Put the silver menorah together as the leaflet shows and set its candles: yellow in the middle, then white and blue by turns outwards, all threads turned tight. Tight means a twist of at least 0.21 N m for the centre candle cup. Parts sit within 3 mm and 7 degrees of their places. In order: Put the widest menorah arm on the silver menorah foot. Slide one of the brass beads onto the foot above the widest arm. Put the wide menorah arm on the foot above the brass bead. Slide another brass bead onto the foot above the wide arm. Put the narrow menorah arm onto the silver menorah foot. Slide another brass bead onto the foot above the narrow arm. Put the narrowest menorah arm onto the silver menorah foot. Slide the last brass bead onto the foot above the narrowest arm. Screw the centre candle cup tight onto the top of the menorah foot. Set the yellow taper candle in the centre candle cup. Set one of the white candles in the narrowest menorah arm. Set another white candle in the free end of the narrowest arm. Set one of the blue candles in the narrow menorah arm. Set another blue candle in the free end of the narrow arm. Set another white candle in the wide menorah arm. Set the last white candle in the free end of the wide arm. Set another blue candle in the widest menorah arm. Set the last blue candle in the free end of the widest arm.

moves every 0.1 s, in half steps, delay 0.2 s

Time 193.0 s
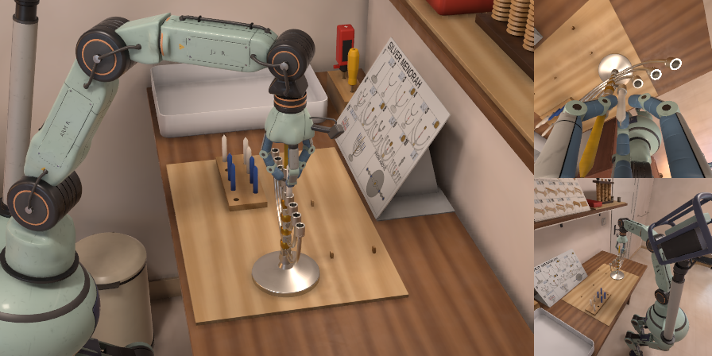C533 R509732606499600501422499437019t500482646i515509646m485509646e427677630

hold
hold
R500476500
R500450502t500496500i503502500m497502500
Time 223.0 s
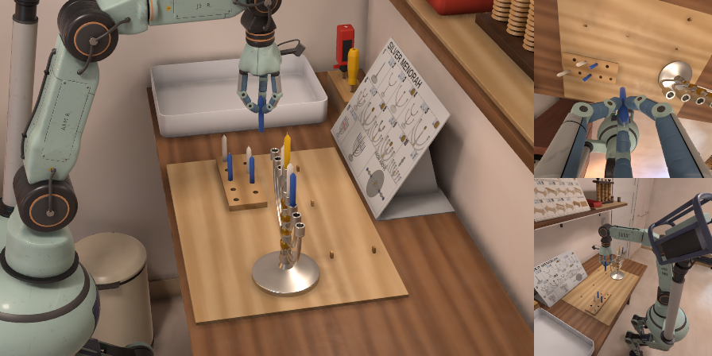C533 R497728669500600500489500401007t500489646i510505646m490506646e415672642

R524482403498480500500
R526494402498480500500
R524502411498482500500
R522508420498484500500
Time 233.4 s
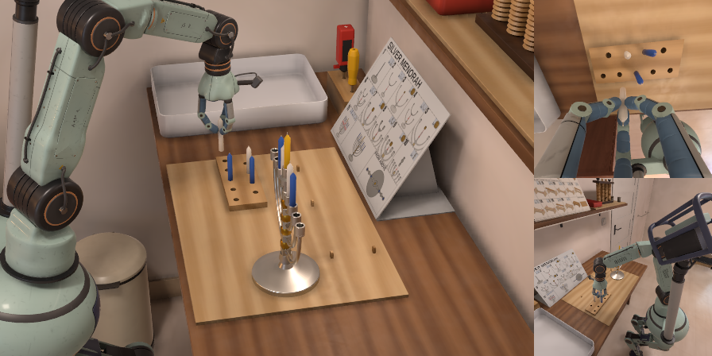C533 R471763707500600500459500409007t500488646i510505646m491506646e415673650

R501442410498510500500
R505442409498508500500
R509442408498508500500
R511444408498510500500
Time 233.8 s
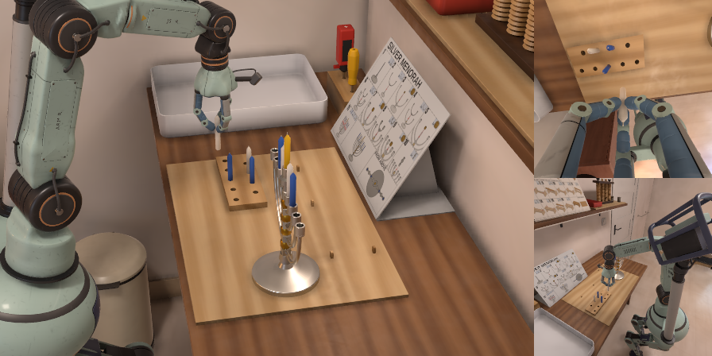C533 R471750688499600500452500412007t500488646i510505646m491506646e404669639

R515444407498510500500
R519444408498508500500
R522444411498508500500i487494493m511492493
R524444409498508500500
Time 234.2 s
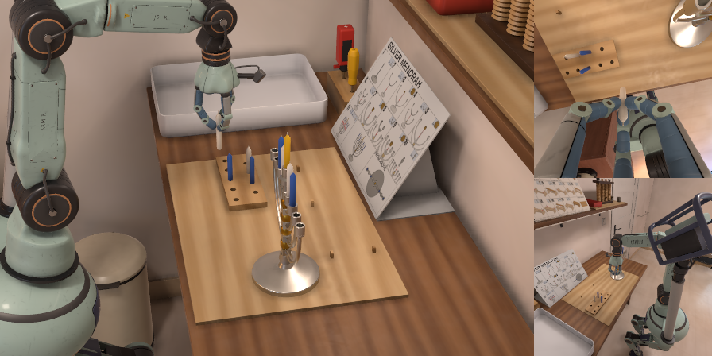C533 R473738668499600500447500415007t500488646i510505646m491506646e395667634

R527446408498508500500
R530446412498508498500
R535446413498510498500
R537446412498510500500
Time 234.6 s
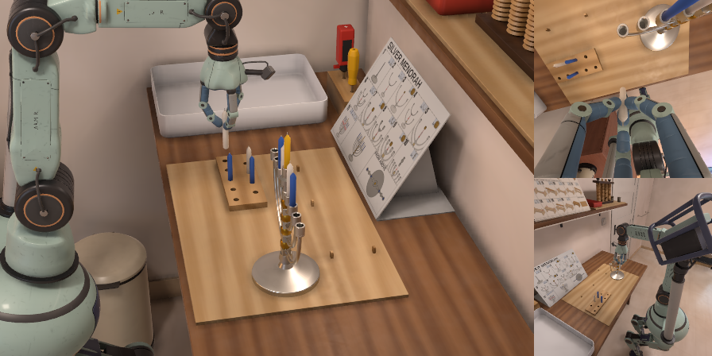C533 R478726648499600501442500419007t500488646i510506646m491506646e392667636

R540446412498508500500
R543450415498508500500
R546450417498510500500
R548450418498510500500
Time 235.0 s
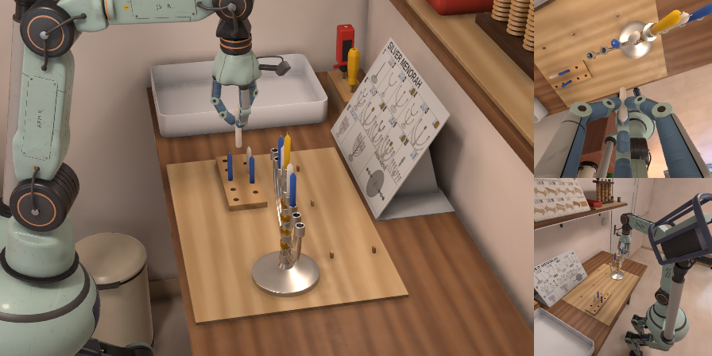C533 R486714630499600501436500423007t500488646i510506646m491506646e400668638

R552450417498508500500
R556454417498508500500
R560468416498510500500
R562490417498510500500
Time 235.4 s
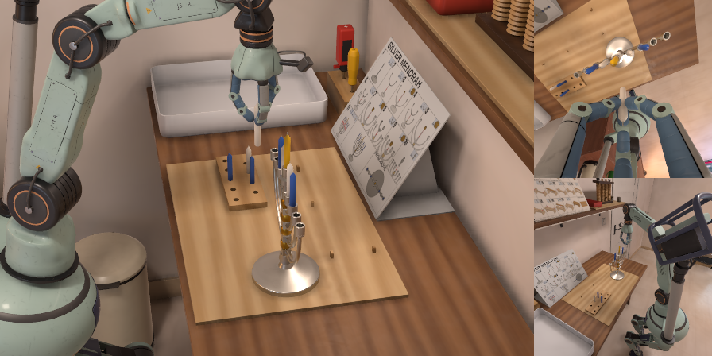C533 R496703612499600500431500427007t500488646i510506646m491506646e416672633

R560520426500508500500
R553554440500508500500
R538578457498508500500
R523590475498508500500
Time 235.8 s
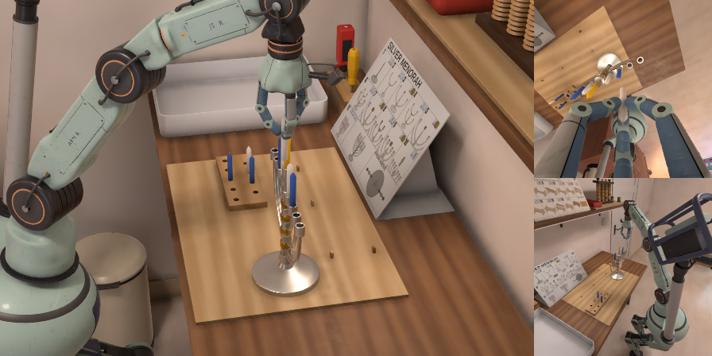C533 R508703595499600501426500432007t500488646i510506646m491506646e437684621

R512584489500508498500
R505566497
R500538500
R500516500
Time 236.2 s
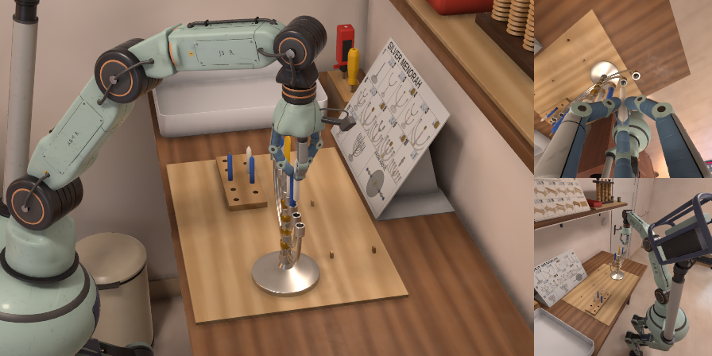C533 R513721590499600500423499437007t500488646i510506646m491506646e437683620

hold
hold
hold
hold
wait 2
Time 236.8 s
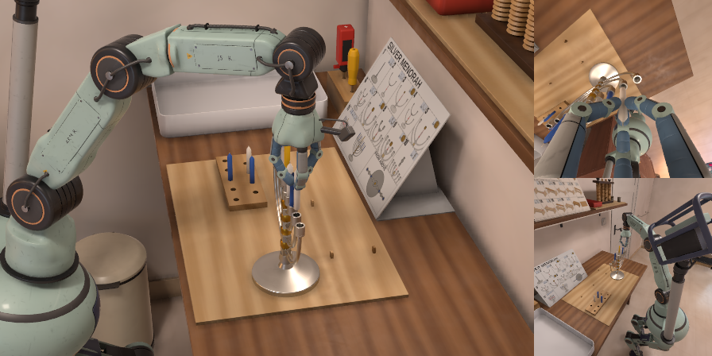C533 R513724590499600500423500437007t500488646i510506646m491506646e435682622

R500502500
R498506500498502500500
R496510499i487495493m511491493
R496510501
R500510500
R500512500
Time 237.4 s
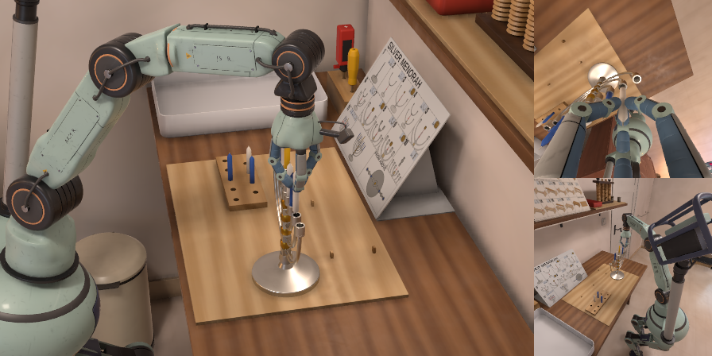C533 R512726590499600499422499437007t500488646i510506646m490506646e434681622

R500512500
R500510500
R500512500
R500512500
